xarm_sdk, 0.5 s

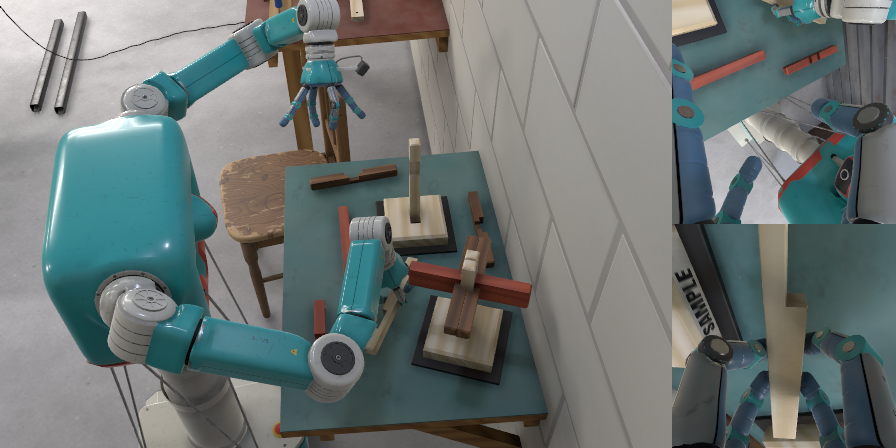R 507 -101 56, 23 0 -97, -16 99 -4, 30, tips 0 -19 121, 24 0 123, 0 24 123, -20 0 121. L 419 150 347, -11 -53 -84, 37 -81 46, 60, tips 0 37 123, 90 0 114, 0 -36 123, -92 0 112. Base. Camera 307 -960 1252, 7 67 -74, 98 -19 -8
right.set_servo_cartesian([506.6, -101.3, 56.0, -177.9, 13.3, -170.3])
right.set_gripper_position(200)
right.move_thumb(0.0, -19.4, 121.1)
right.move_index(24.3, 0.0, 122.5)
right.move_middle(0.0, 23.7, 122.8)
right.move_ring(-20.5, 0.0, 121.1)
left.set_servo_cartesian([419.0, 149.8, 347.1, 151.1, 16.7, 15.4])
left.set_gripper_position(402)
left.move_thumb(0.0, 36.9, 123.1)
left.move_index(90.0, 0.0, 113.8)
left.move_middle(0.0, -36.1, 122.9)
left.move_ring(-92.2, 0.0, 112.1)
base.move(0.0, 0.0, 0.0)

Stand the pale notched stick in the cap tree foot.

right.set_servo_cartesian([469.7, -37.9, 115.7, -191.0, -5.1, -200.8])
right.set_gripper_position(101)
right.move_thumb(0.0, 5.6, 106.1)
right.move_index(-16.7, 1.0, 91.5)
right.move_middle(2.0, -17.3, 90.8)
right.move_ring(14.5, 2.0, 97.1)
left.set_servo_cartesian([418.9, 150.0, 347.1, 151.1, 16.7, 15.4])
left.set_gripper_position(403)
left.move_thumb(0.0, 36.3, 123.4)
left.move_index(93.9, 0.0, 110.3)
left.move_middle(0.0, -36.4, 122.9)
left.move_ring(-95.9, 0.0, 108.3)
